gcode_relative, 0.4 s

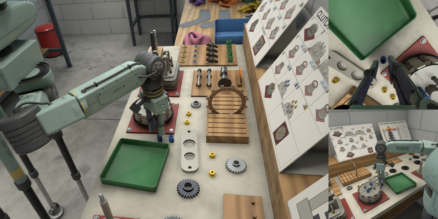R 643 -22 58, 0 0 -100, -71 70 0, 25. Base. Camera 832 -716 691, -18 77 -61, 98 16 -9

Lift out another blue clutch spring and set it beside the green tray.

G91 G1 X-10.9 Y50.0 Z57.9 A0.1 B-0.1 C-22.4 S25.2
